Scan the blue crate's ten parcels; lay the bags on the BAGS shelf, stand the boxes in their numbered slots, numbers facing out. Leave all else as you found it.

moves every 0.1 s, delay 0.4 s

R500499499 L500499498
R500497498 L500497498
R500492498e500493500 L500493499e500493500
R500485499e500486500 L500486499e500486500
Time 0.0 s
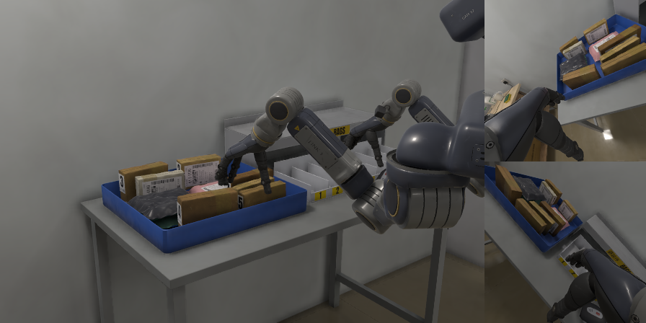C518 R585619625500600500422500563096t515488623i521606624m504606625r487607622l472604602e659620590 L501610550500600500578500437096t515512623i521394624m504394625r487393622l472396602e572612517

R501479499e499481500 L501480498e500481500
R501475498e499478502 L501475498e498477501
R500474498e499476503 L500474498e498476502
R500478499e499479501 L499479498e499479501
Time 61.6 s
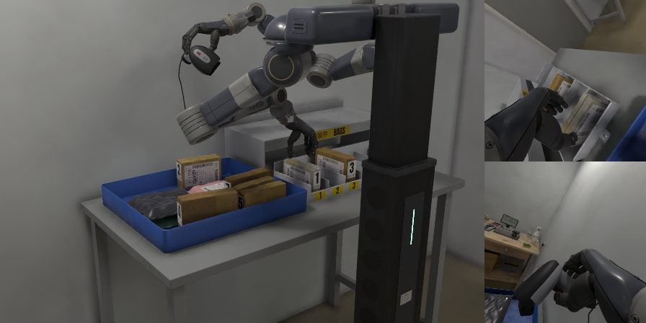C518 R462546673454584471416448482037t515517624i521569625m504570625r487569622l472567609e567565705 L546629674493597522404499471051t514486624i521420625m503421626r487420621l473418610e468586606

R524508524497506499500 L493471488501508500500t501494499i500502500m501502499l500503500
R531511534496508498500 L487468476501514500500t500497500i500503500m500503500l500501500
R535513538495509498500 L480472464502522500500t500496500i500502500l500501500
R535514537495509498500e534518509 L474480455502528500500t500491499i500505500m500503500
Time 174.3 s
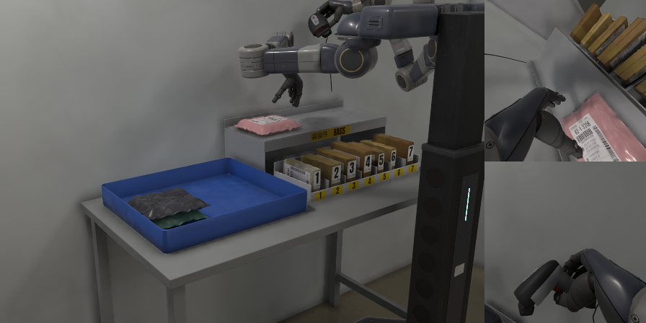C518 R574530775431573504446446564037t515517624i521569625m504570625r487569622l472567609e658578753 L537598737465594504425474439096t515509624i521399626m504397626r487397622l472399604e507550650

L464508453497499498500e503509458
Rt500529493i500485496r501495499 L465510453497500498500e505506461
L465512453497500499500e507507464
L465514454497500499500e508507468
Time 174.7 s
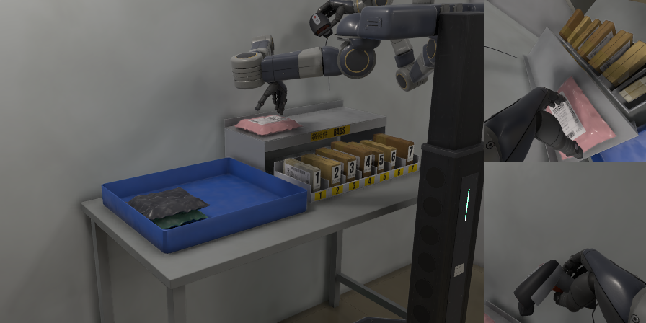C518 R574530775431573503446446564037t515517624i521569625m504570625r487569622l472567609e658578753 L521601717469595501424475440096t515509624i521399626m504397625r487396622l473399604e503554628

L465515454497500498500e509506471
L466516454497500498500e510507474
L466517455497500499500e509505479
L466519455497500499500e508504483
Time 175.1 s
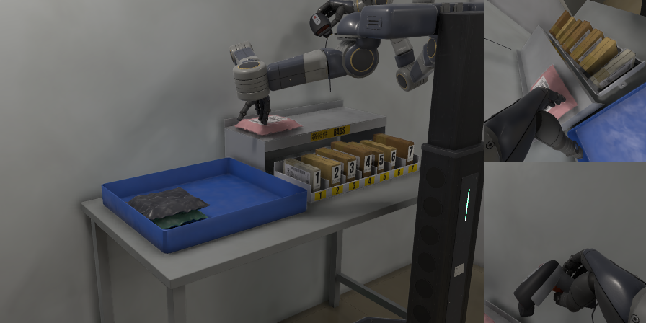C518 R574530775431573503446446564037t515517624i522569625m504570625r487569622l472567609e658578753 L505606696471596497423475441096t515509624i521399626m504397625r487396622l473399604e505559609

L467520455498499498500e507505487
L467521456498499498500e506505490
Rt502530493i499486496 L467522456497500499500e503504496
L468523456497500499500e501504500
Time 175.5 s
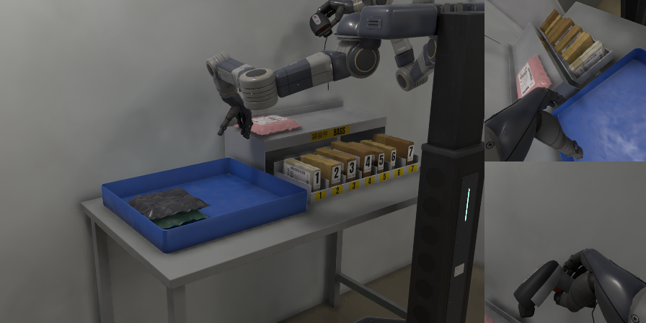C518 R574530775431573503446446564037t514517624i522569625m504570625r488569622l472567609e658578753 L492612678474596494423475441096t515509624i521399626m504397625r487396622l473399604e510561596

L468523457498500499500e498502504
L467523456497500499500
L467522457497500499500
L474518464498500499500
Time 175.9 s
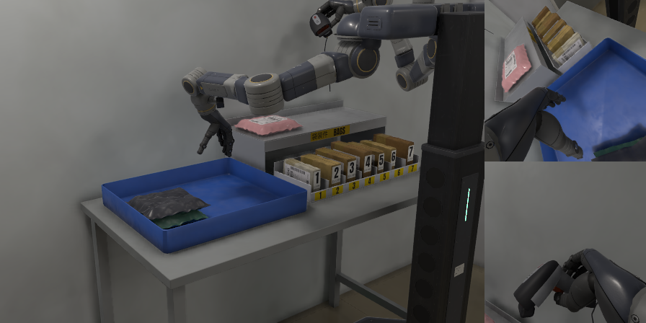C518 R574530775431573503446446564037t514517624i522569625m504570625r488569622l472567609e658578753 L475623656477597490422476442096t515509624i521399626m504397625r487396622l473399604e513564591

L481512474
L489506485
L497502495499500501500
hold
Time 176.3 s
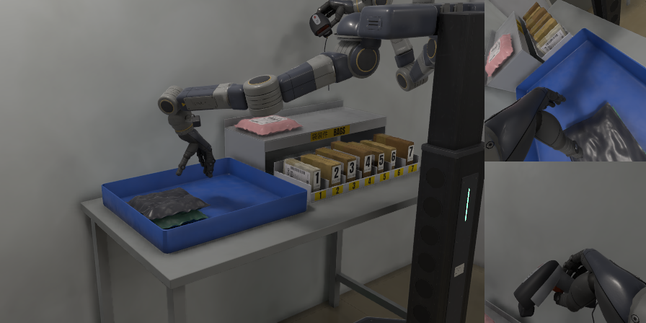C518 R574530775431573503446446564037t515517625i522569625m504570625r488569622l472567609e658578753 L460633636480597487422476443096t515509624i521399626m504397625r487396622l473399604e512565594

hold
L502499499
hold
hold
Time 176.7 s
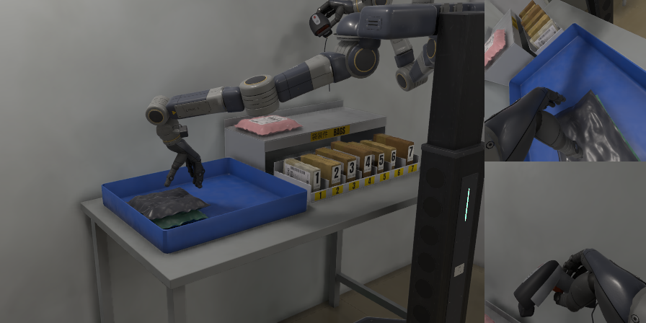C518 R574530775431573503446446564037t515517625i522569625m504570625r488569622l472567609e658578753 L454637629480597486422476443096t515509624i521399626m504397625r487396622l473399604e510566599

Rt503529492m500493498
hold
hold
hold
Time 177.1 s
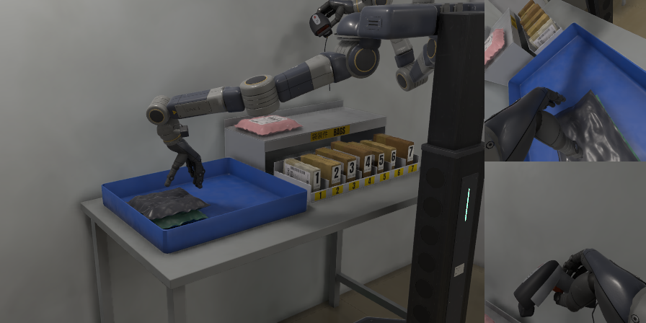C518 R574530775431573503446446564037t515517625i522569625m504570625r488569622l472567609e658578753 L454637629480597486422475443096t515509624i521399626m504397625r487396622l473399604e510566598

hold
hold
L501504500500501500500
L501510500
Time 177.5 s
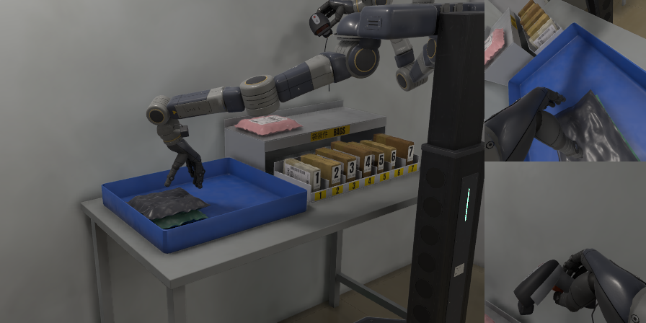C518 R574530775431573503446446564037t516517624i522570625m504570625r488569622l472567609e658578753 L454637629480597485422475443096t515509624i521399626m504397625r487396622l473399604e510566598

L502516500500502499500
L501520500
L501519501500502500500
L502515500
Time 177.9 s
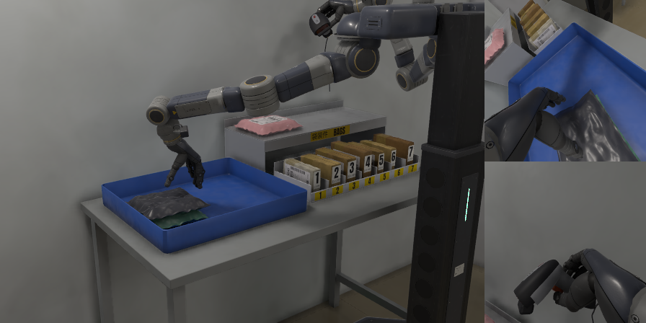C518 R574530775431573503446446564037t516518624i522570625m504570625r488569622l472567609e658578753 L454638629480597486421475443096t515509624i521399626m504397625r487396622l473399604e510566599

L502510500
Rt500529493i499485496 L501506500
L501502499
hold
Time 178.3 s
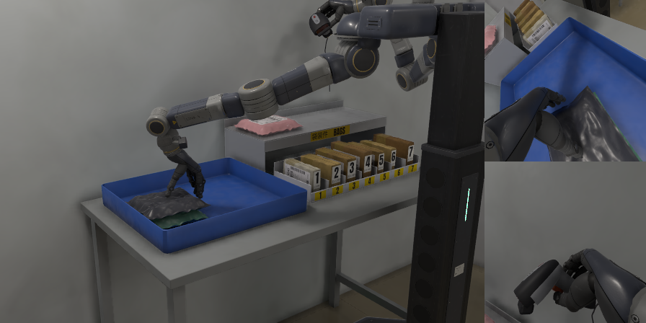C518 R574530775431573503446446564037t516518624i522570625m504570625r488569622l472567609e658578753 L454647629481597486420476445096t515509624i521399626m504397625r487396622l473399604e510570604

Lt501493501i500501500m500504500r500503500l500504502
Li500502500r500504500
Lt500493501m500505500r500504500l500505502
L502500500t500494500i500499499m500505500r500504500l500504502
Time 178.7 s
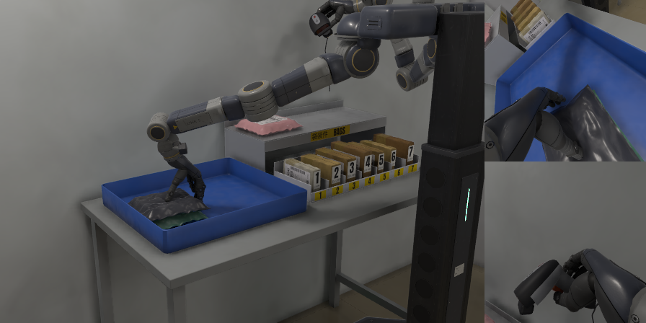C518 R574530775431573503446446564037t515517624i521570625m504570625r488569622l472567609e658578753 L454650629480597486420476446096t515510624i521399626m504397625r487396622l473399604e510571607

Lm500505500r500504500l500505502
Lt500494500m500505500r500504500l499505501
Lt500493501i500492498m500505500r500504500
Lt500492501m500505500r500504500l500505500
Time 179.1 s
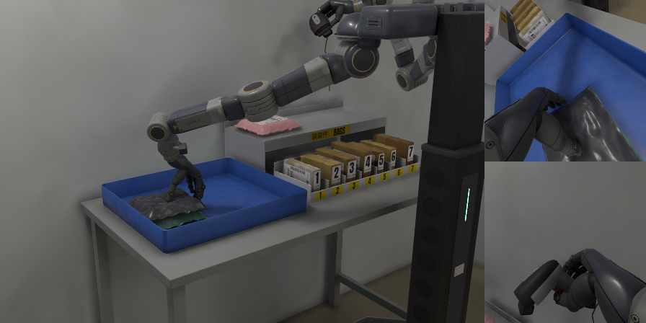C518 R574530775431573503446446564037t515517624i521570625m504570625r488569622l472567609e658578753 L454650629480597486420476446088t515505624i521404627m504402625r487400622l473406607e510571606

Lm500505500r500504500l500506500
Lm500505500r500504500l500506500
Lm500505500r500504500l500506500
Lt501495500m500505500r500504500l500506500
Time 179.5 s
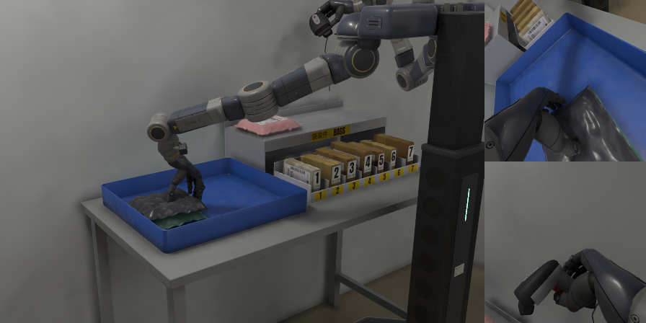C518 R574530775431573503446446564037t515517624i521570625m504570625r488569622l472567609e658578753 L454650629480597486420476446083t514502624i521403627m504407625r487405622l472412609e510571606

Lm500505500r500505500l500506500
Lt500495500m500505500r500505500l500506500
Lt500494500m500505500r500505500l500506500
Lm500505500r500505500l500506500
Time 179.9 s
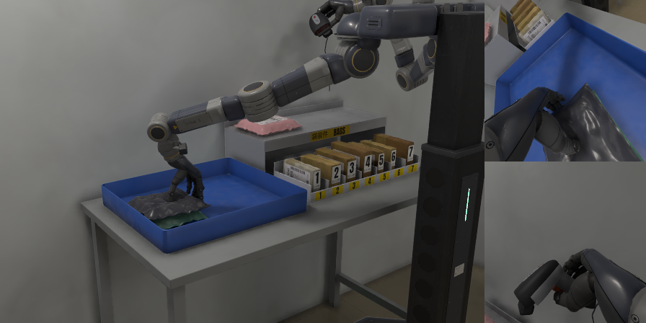C518 R574530775431573503446446564037t515517624i521570625m504570625r488569622l472567609e658578753 L454650629480597486420476446080t514500624i521397625m504413626r487411622l472419609e510571606

Lt500494501m500506500r500505500l500506500
Lt500493501m500506500r500505500l501506500
Lm500506500r500505500l501506500
Lt501496500m500506500r500505500l501505500
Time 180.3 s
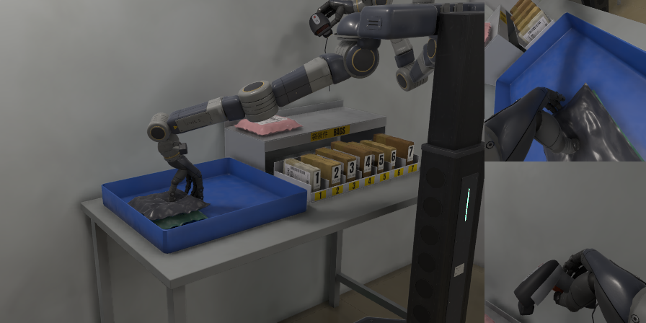C518 R574530775431573503446446564037t515517624i521570625m504570625r488569622l472567609e658578753 L454650629480597486420476446076t515498624i521397625m504418626r487415622l472425609e510571606

Lt501501500m500506500r500505500l500505500
Lm500507499r500506500l500505500
Lm500507499r500506499l500505500
Lt500499500m500507499r500506499l500505500
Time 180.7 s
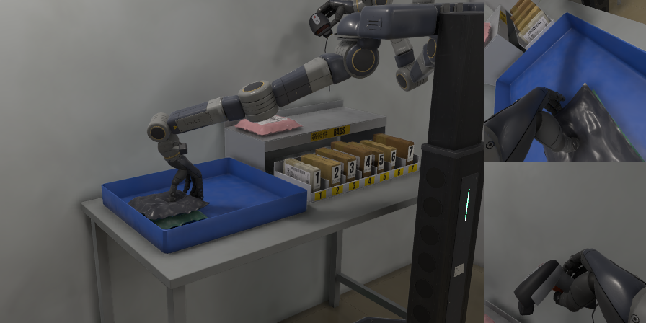C518 R574530775431573503446446564037t515517624i521570625m504570625r488569622l472567609e658578753 L454650629480597486419476446070t514496625i521397625m504424626r487421622l472432609e510571606

Lt500499500m500506500r500506500l500505500
Lm500505500l501505500
Lm500506500r500505500l501506500
Lm500506499r500506500l501506500
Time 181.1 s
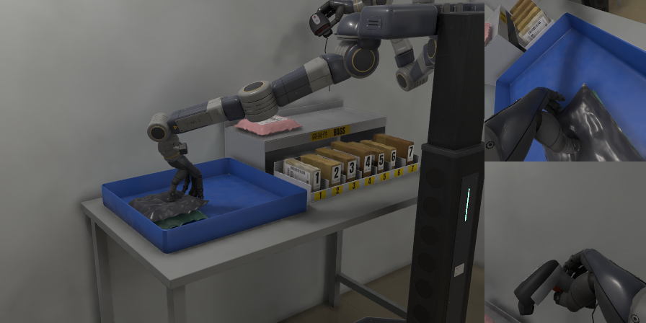C518 R574530775431573503446446564037t515517624i521570625m504570625r488569622l472567609e658578753 L454650629480597486419476446070t515499624i521397625m504431626r487427622l472437609e510571606

Lm500507499r500506499l501506500
Lm500506499r501506500l501506500
L501499499m500506500r501506500l501506500
Lm500506500r500506500
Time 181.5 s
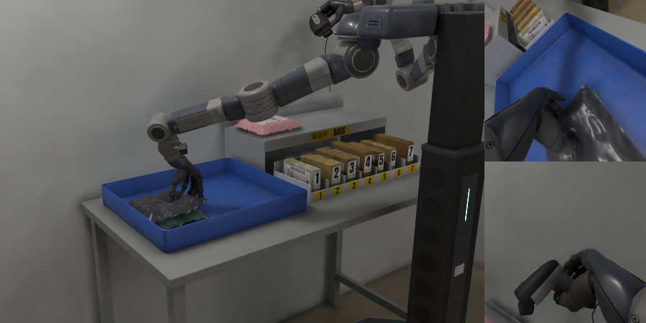C518 R574530775431573503446446564037t515517624i521570625m504570625r488569622l472567609e658578753 L454650629480597486419476446069t515500624i521397625m504437626r487432622l472443610e510571606

Lm500506499r500507499
Lm501507499r500507499
Lm501507499r500507499
Lm500506499r500506499
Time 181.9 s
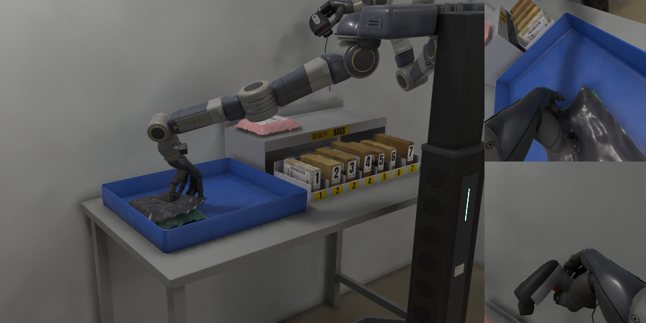C518 R574530775431573503446446564037t515517624i521570625m504570625r488569622l472567609e658578753 L454650629480597486419476446066t515500624i521397625m503443626r488438622l472449610e510571606

Lt500493501i500502501m500502499r500493500l499492501
Lt500483501i500507502m500503498r501484499l501476499
Lt501473499i500512503m501505496l501477499
Lt502473498i500512503m501508496l502485499
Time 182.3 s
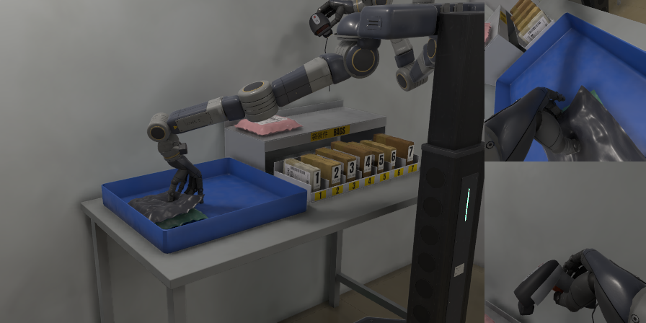C518 R574530775431573503446446564037t515517624i521570625m504570625r488569622l472567609e658578753 L454650629480597486419476446063t515501624i521397625m504449626r487444622l472451610e510571606

Lt502474495i500514500m501511496r500503500l501500499
Lt502479495i500512498r500507500l500507500
Lt501481496i500508498m500508497r500508500l500508500
Lt501483496i500505498r500507500l500507500
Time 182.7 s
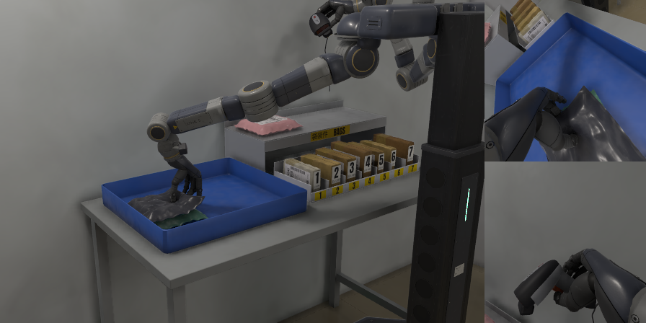C518 R574530775431573503446446564037t515517624i521570625m504570625r488569622l472567609e658578753 L454650629480597486420476446044t515487625i521406627m504450625r488430621l472429609e510571606

Lt501479495i500507498r500509500l500509500
Li500507498r500508500l500508500
Lt501481494i500505499r500506500l500506500
Lt500482495i500503500r500504500l500504500
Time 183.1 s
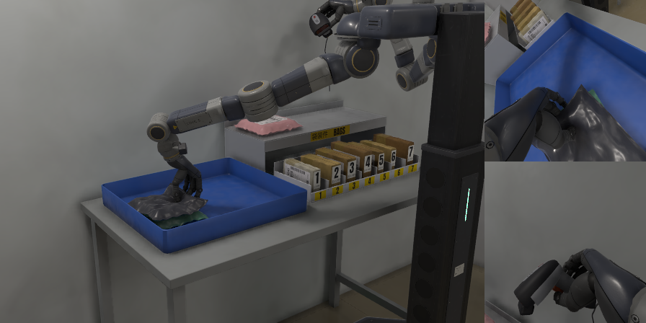C518 R574530775431573503446446564037t515517624i521570625m504570625r488569622l472567609e658578753 L454650629480597486420476446024t516476623i521420626m504453625r488437621l472435609e510571606

Lt500483495m502507496
Lt499490497i500502500m501500498r500497500l500497500
Lt498500500m500488499r500489500l500489500
Lt498506501i501502500m501483499r500485500l500485500
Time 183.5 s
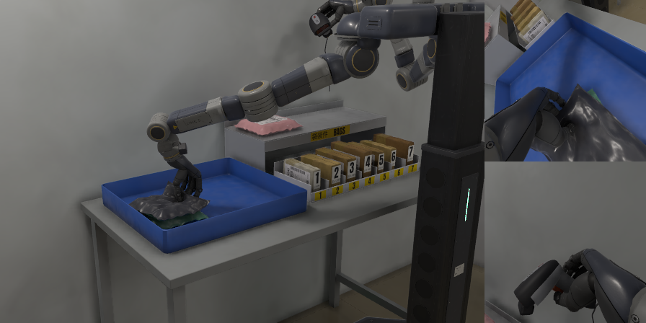C518 R574530775431573503446446564037t515517624i521570625m504570625r488569622l472567609e658578753 L454650629480597486420476446016t517471623i521427624m503452626r488445622l472443609e509571606

Lt498505501i501502501l501488500
Rt499529493r501494498 Lt498502501m502487499r500493500l501491499
Li500502501m500494500l501496499
Lt499497500i500503500m500498500r500499500l500499500
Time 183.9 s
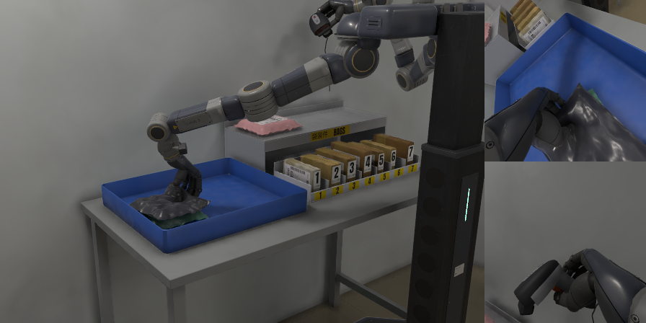C518 R574530775431573503446446564037t515517624i521570625m504570625r488569622l472567609e658578753 L454650629480597486420476446019t517471623i520429625m503446626r488442622l472441609e509571607

Lt500490499i500507499m499504500r500505500l500505500
Li500508499m500505500
Rt502529493r500495499 Lm500505500r500506500l500505500
Lt500498499i499505500m500505500r500506500l500505500
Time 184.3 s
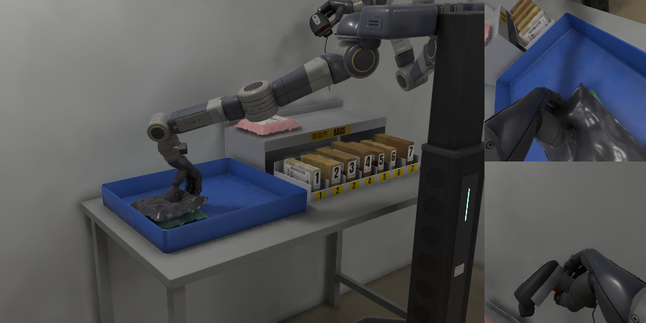C518 R574530775431573503446446564037t514517624i521569625m504570625r488569622l472567609e658578753 L454650629480597486420476446036t515480625i521430626m504429625r488430622l473427609e510571606

Li499505500m500505500r500506500l500505500
Li500506500m500505500r500506500l500505500
Lt500497500i500506500m500505500r500506500l500505500
Lt500497500i500507500m500505500r500506499l500505500
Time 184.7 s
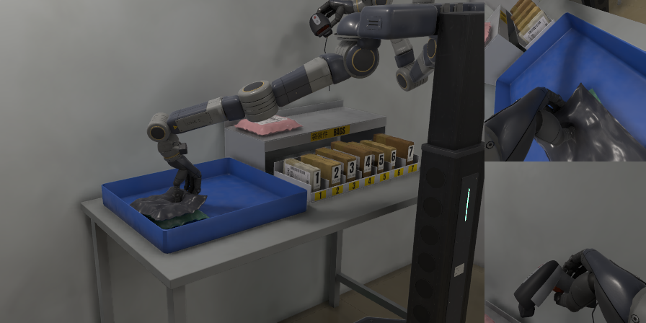C518 R574530775431573503446446564037t514517624i521569625m504570625r488569622l472567609e658578753 L454650629480597486420476446026t515476625i521436625m504434625r488436622l472432609e510571606

Li500508499m500505500r500507499l500505500
Li500508499m500505500r500506499l500505500
Li500508499m500505500r500505500l500505500
Li500507499m500505500r500505500l500505500
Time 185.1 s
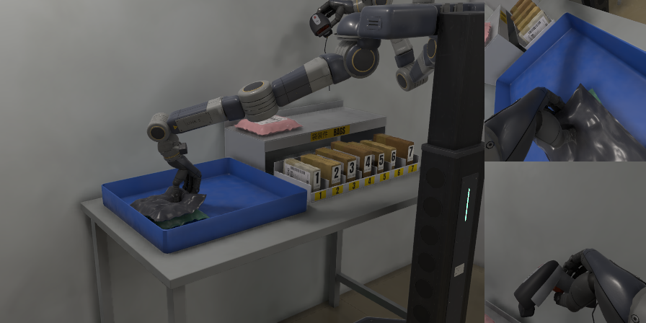C518 R574530775431573503446446564037t514517624i521569625m504570625r488569622l472567609e658578753 L454650629480597486420476446024t516479625i521440626m504441625r487443622l472438609e510571606

Li500507498m500505500r500505500l500505500
Lm500506500l500506500
Lt499489499i499503499m500501499
Lt500479496i499507497m500502498
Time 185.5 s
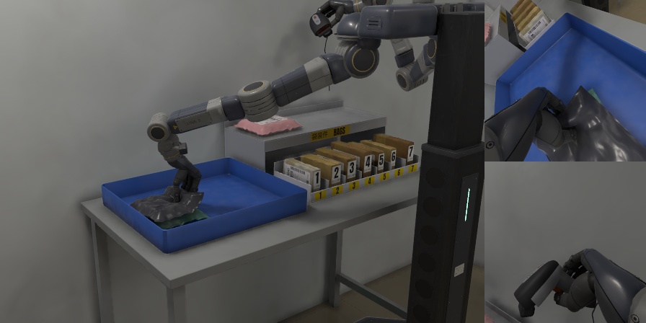C518 R574530775431573503446446564037t514517624i521569625m504570625r488569622l472567609e658578753 L454650629480597486420476446019t516480625i521447626m504447626r487449622l472444609e510571606

Lt501470492i498512495m501504497
Rt503529493m500493498 Lt502468490i498514494m501506497l501501500
hold
Lt502474491i498512494m500506497
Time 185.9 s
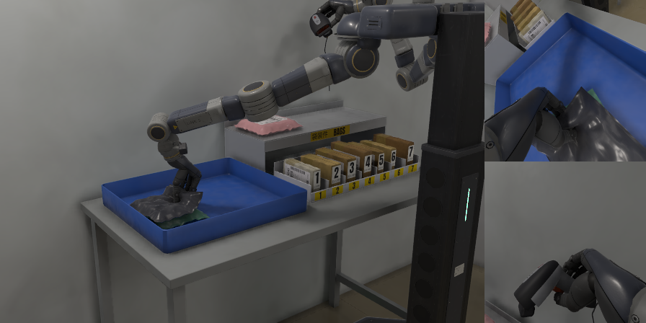C518 R574530775431573503446446564037t514517624i521569625m504570625r488569622l472567609e658578753 L454650629480597486420476446014t516480625i521451625m504450625r487452622l472450609e510571606

Lt502473491i497510495
Lm500506498
Lm500506498
Lt502473491
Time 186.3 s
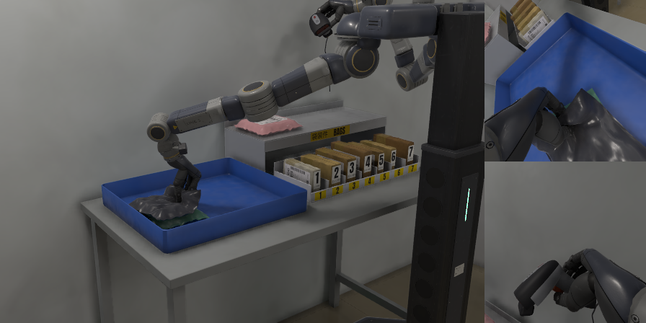C518 R574530775431573503446446564037t515517624i521569625m504570625r488569622l472567609e658578753 L454650629480597486420476446003t515471624i523456624m505452624r487452622l472450610e510571606

Li499511495
hold
Lm501507497
Lt502472490
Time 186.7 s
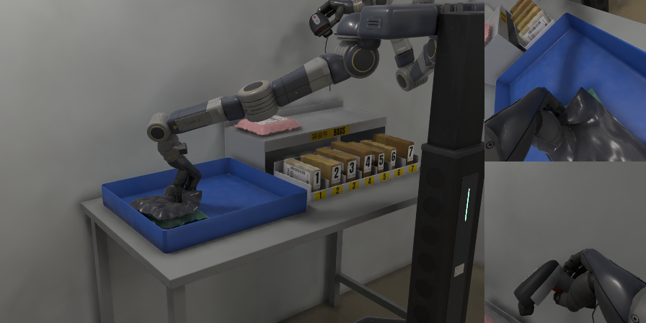C518 R574530775431573503446446564037t515517624i521569625m504570625r488569622l472567609e658578753 L454650629480597486420476446001t515470624i520455624m504453625r487452622l473450610e510571606

hold
hold
hold
hold
R503500500500501500500 L501495499
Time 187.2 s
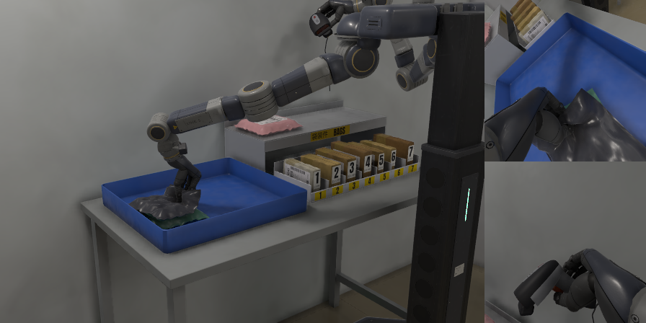C518 R574530775431573503446446564037t515517624i521569625m504570625r488569622l472567609e658578753 L454650629480597486420476446001t515470625i522455624m502452625r487453622l473450610e510571606

R504502501499502500500 L500489498
R505503503498503500500 L498482497e497488497
R506505504498503500500 L496475496
R508507504498504500500 L494466495
R510508505497506501500 L493460494
R512510507496507500500 L493457493
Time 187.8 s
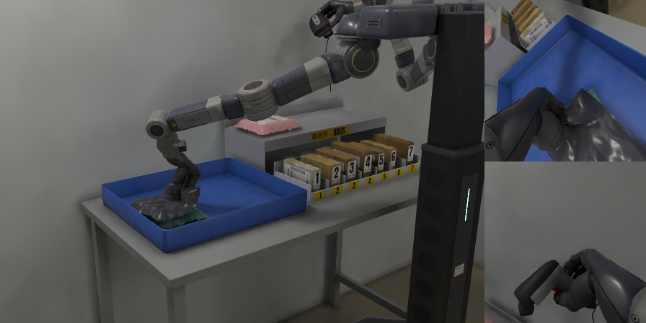C518 R574531775432573503447447566037t515517624i521569625m504570625r488569622l472567609e658578753 L453647629480597486420476446001t514470625i522455624m502452626r487453622l473450610e509570606

R512512508495507500500 L494455494
R512513508495508500500e507508496 L495453495
R513513509496509500500e508507496 L496450497
R513513509496508500500 L502449502
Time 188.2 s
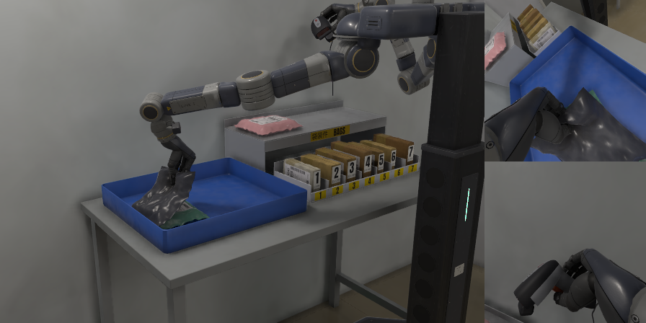C518 R577534778431573506452449572037t515517624i521569625m504570625r488569622l472567609e660581752 L450632627480597486419476446000t515469625i522455624m502452626r487453622l473451610e508563603

R513512508495508500500 L510451509501499499500e501478492
R513513508495508500500 L520460520502499498500e503483488
R513513508495508500500 L529470530502499497500e503491488
R512513509495508500500 L535477538503499496500e504499490
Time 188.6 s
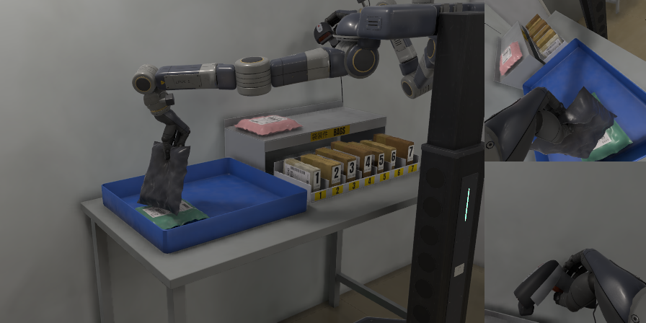C518 R582540782433573509462455581037t515517624i521569625m504570625r488569622l472567609e663584750 L447612625480597486420476446001t515469625i522455624m502452626r487453622l473451610e506553602

R512512509495509499500 L538480541503499495500e502503495
R512513509495509499500 L539481542504499495500e501504498
R512513508495508500500 L539482542504499495500e500503501
R513513508496508500500 L539482542504499495500e498502505
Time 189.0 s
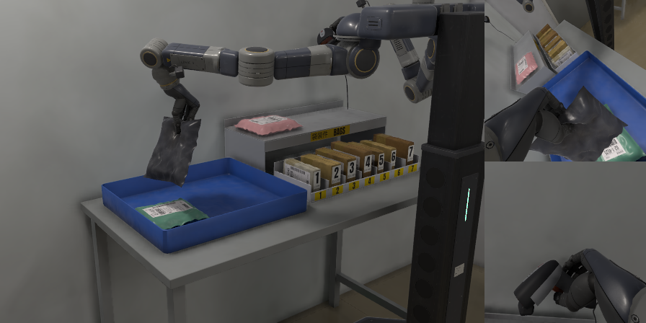C518 R587546786434574512472461588037t515517624i521569625m504570625r488569622l472567609e664588747 L456596635484598489419480444000t515469625i522455624m502452626r487453622l473451610e508546597

R513513508496508500500 L540482543504499495500e497503508
R513513508495508500500 L540481543504499495500e495502512
R512512509495509500500 L539482542504498495500e495502513
R512513509495509500500 L539482542504498495500e494499516
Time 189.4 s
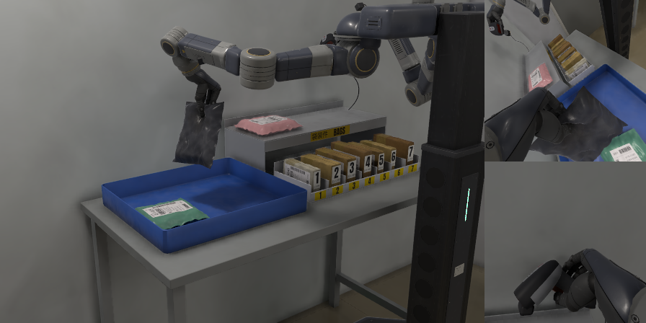C518 R591552789436575514482468593037t515517624i521569625m504570625r488569622l472567609e666591745 L471589652490599493419488442000t515469625i522455624m502452626r487453622l473451610e509547595

R512513508495508500500 L539482542504499495500e494498518
R512512508495508500500 L539482542504499496500e493500523
R512512508496508500500 L539483542504499496500e494500523
R512513508496508500500 L539483542504499495500e494496525
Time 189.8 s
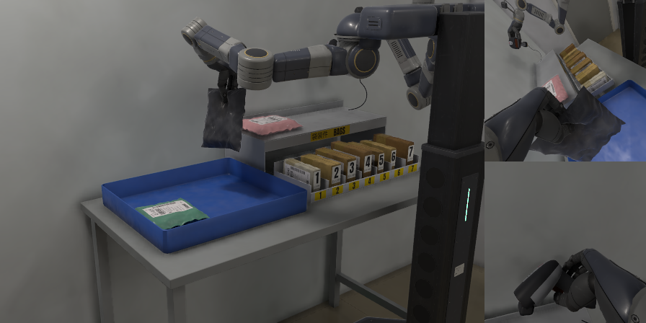C518 R596558794438577517496475597037t515517624i521569625m504570625r488569622l472567609e666593743 L490581673499600499420498440000t515469625i522455624m502452626r487453622l473451610e507548599

R512513508495509500500 L538483541504499495500e495498527
R512513509495509500500 L539483541504499496500e495497531
R512512508496508500500t501529493 L539484542504498496500e497496533
R512512508495508500500 L539484542504498495500e498497533
